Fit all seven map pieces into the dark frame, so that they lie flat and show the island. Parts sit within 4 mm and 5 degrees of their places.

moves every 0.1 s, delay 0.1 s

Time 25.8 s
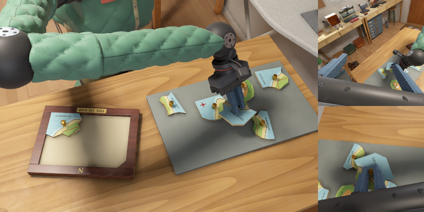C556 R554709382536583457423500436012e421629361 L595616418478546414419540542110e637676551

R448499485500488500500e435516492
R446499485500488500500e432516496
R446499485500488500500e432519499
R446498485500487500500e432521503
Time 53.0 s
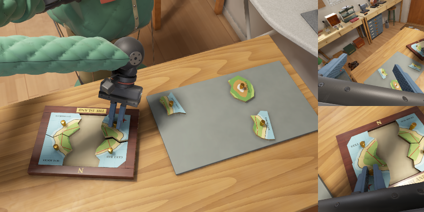C556 R468719374480582446403492524012e369626365 L595616418478546414419540542110e637676551

R499505500505500494500e484521496
R499504500504500495500e487523495
R499503500e492521494
hold
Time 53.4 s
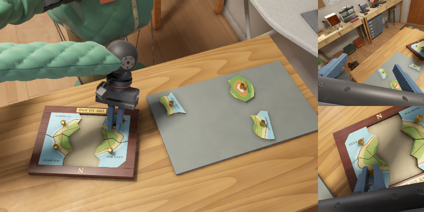C556 R467722374487586451403498523012e361634364 L595616418478546414419540542110e637676551

hold
hold
R500500501500500499520
hold
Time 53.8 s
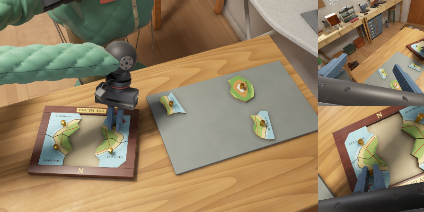C556 R467722374488587452403499523012e360636364 L595616418478546414419540542110e637676551

hold
hold
hold
hold
R499494500
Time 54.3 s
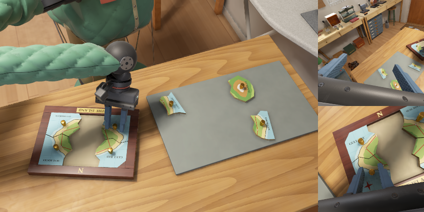C556 R468722374488587452403500523032e360636364 L595616418478546414419540542110e637676551

R501485500500499500500
R509476500500495500500
R520469501500490500500
R531471501499484500500e519483501
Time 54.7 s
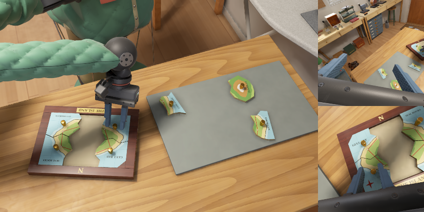C556 R470716374490587451402500519032e360633365 L595616418478546414419540542110e637676551

R541478501499480500500e527484498
R546486502499478500500e530490495
R548493502499476500500e530497492
R547496501499476499500e529500492
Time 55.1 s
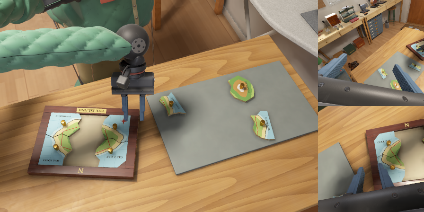C556 R488708375504586450400499490032e371628364 L595616418478546414419540542110e637676551

R546498502499476499500e528501492
R545499503499477499500e528503493
R546499503499477499500e527506492
R547499503499476499500e527507492
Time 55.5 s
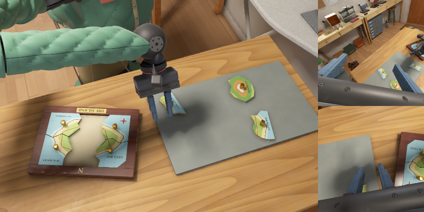C556 R505707375519586452408499461032e379627362 L595616418478546414419540542110e637676551

R546499503499476498500e526507493
R546499503500476498500e526509493
R545499503500477498500e527510493
R545499504499477498500e528511493
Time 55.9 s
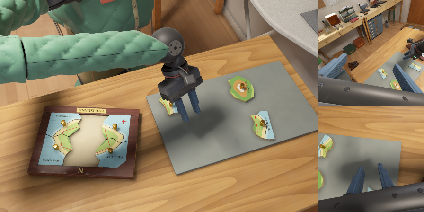C556 R528707376537585462429500430032e392629360 L595616418478546414419540542110e637676551

R545499504499476499500e529512493
R545499504500476499500e529514493
R545499504500477498500e530515493
R543499504500477498500e531515494
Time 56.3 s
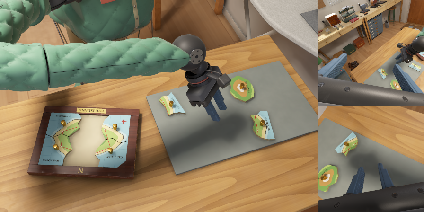C556 R547707378548584476457500410032e403633358 L595616418478546414419540542110e637676551

R544499505500476498500
R541502504500478498500
R536508504500481498500
R527512503500486499500
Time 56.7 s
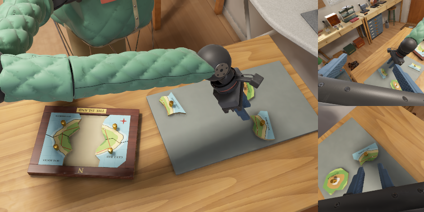C556 R566708380555583493488500401032e415640356 L595616418478546414419540542110e637676551

R515515502500492499500
R505510501500496499500
R499505501
hold
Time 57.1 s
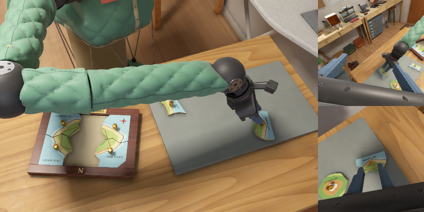C556 R572714380556583500499500400032e419645354 L595616418478546414419540542110e637676551

hold
hold
R505504500e512505500
R511510500e519506501
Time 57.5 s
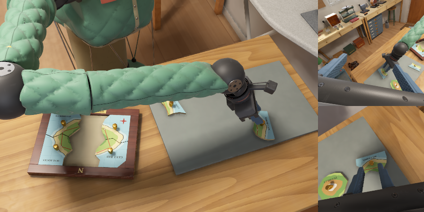C556 R572714381556583500499500400032e420645354 L595616418478546414419540542110e637676551

R514515500e522511500
R513517499
R508514500
R503508500
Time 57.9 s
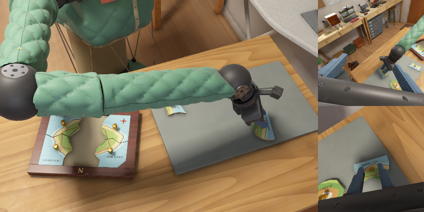C556 R578721380556583500499500400032e426648355 L595616418478546414419540542110e637676551

R500503500
hold
R499499501
R499499501500500500468
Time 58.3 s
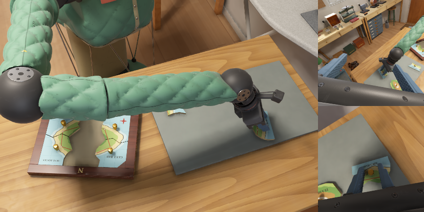C556 R579723380556583500499500400032e427649354 L595616418478546414419540542110e637676551

hold
R499498500
hold
hold
